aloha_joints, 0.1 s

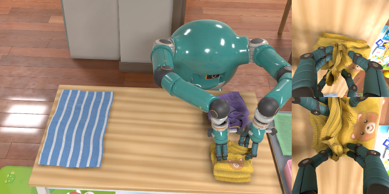R joints 142 40 -86 50 111 -91 44, 677 -47 846, 4 15 -99, 100 -4 4, 35, tips 0 -28 144, 12 23 145, -12 24 145. L joints 140 41 -79 51 -75 93 42, 682 52 851, 7 -16 -98, 100 1 7, 35, tips 0 28 144, 12 -24 145, -12 -25 145. Torso joints 220. Base. Camera 1581 -403 1993, -73 5 -68, 5 100 2
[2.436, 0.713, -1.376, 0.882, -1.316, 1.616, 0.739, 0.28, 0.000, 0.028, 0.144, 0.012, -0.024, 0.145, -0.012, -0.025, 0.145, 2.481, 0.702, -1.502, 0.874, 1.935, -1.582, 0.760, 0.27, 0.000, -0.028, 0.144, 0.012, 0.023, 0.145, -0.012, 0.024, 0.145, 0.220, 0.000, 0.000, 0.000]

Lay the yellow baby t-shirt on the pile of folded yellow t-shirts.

[2.442, 0.686, -1.380, 0.828, -1.313, 1.634, 0.714, 0.00, 0.000, 0.005, 0.136, 0.012, -0.002, 0.139, -0.012, -0.003, 0.139, 2.482, 0.678, -1.501, 0.823, 1.937, -1.600, 0.735, 0.00, 0.000, -0.004, 0.136, 0.012, 0.002, 0.139, -0.012, 0.002, 0.139, 0.220, 0.000, 0.000, 0.000]
